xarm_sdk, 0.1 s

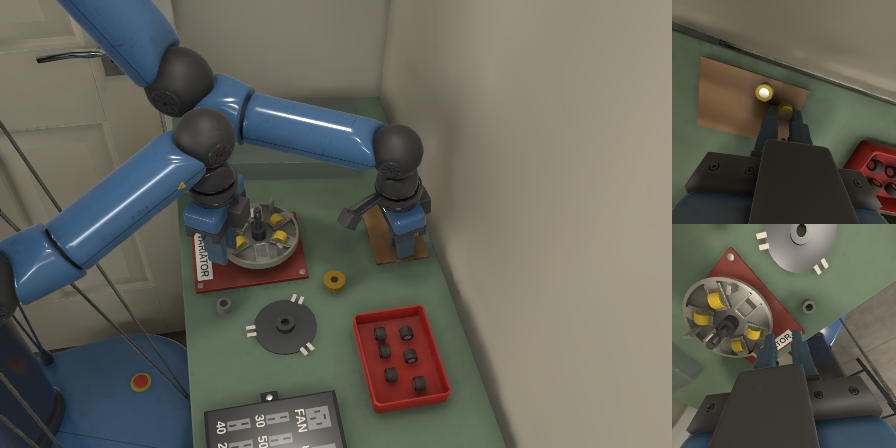R 363 69 91, 0 0 -100, -17 -99 0, 22. L 630 182 21, 13 7 -99, 46 -89 0, 18. Base. Camera 603 -538 908, -7 64 -76, 99 16 3
right.set_servo_cartesian([362.8, 68.6, 91.5, -179.9, 0.0, -9.7])
right.set_gripper_position(197)
left.set_servo_cartesian([629.9, 181.8, 21.3, 179.9, -8.7, 27.3])
left.set_gripper_position(164)
base.move(0.0, 0.0, 0.0)

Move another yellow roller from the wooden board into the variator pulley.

right.set_servo_cartesian([362.8, 68.8, 91.5, -179.8, -0.1, -9.7])
left.set_servo_cartesian([629.2, 181.7, 25.9, 179.9, -8.6, 26.8])
left.set_gripper_position(0)
base.move(0.0, -0.1, 0.0)
